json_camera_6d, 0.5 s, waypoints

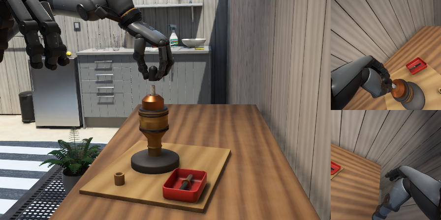R -198 -76 498, 2 97 25, 89 10 -45, 96, tips 17 -13 122, 29 106 123, 6 107 125, -18 107 121. L -32 -93 904, 2 97 25, -97 -4 25, 16, tips 17 -30 123, 25 -63 125, 6 -62 124, -13 -57 121. Base. Camera 398, -2 -97 -25
{"right": {"position": [-0.198, -0.076, 0.498], "rotation": [0.464, -0.234, 0.854, 0.885, 0.096, -0.455], "gripper": 0.096, "thumb": [0.017, -0.013, 0.122], "index": [0.029, 0.106, 0.123], "middle": [0.006, 0.107, 0.125], "ring": [-0.018, 0.107, 0.121]}, "left": {"position": [-0.032, -0.093, 0.904], "rotation": [-0.254, 0.249, -0.934, -0.967, -0.042, 0.252], "gripper": 0.016, "thumb": [0.017, -0.030, 0.123], "index": [0.025, -0.063, 0.125], "middle": [0.006, -0.062, 0.124], "ring": [-0.013, -0.057, 0.121]}, "base": [0.000, 0.000, 0.000]}

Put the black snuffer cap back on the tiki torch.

{"right": {"position": [-0.198, -0.076, 0.498], "rotation": [0.464, -0.234, 0.854, 0.885, 0.095, -0.455], "gripper": 0.096, "thumb": [0.017, -0.013, 0.122], "index": [0.029, 0.106, 0.124], "middle": [0.006, 0.107, 0.125], "ring": [-0.018, 0.107, 0.121]}, "left": {"position": [-0.035, -0.076, 0.908], "rotation": [-0.255, 0.245, -0.935, -0.967, -0.045, 0.252], "gripper": 0.002, "thumb": [0.018, -0.039, 0.121], "index": [0.024, -0.057, 0.124], "middle": [0.006, -0.060, 0.123], "ring": [-0.014, -0.057, 0.121]}, "base": [0.000, 0.000, 0.000]}
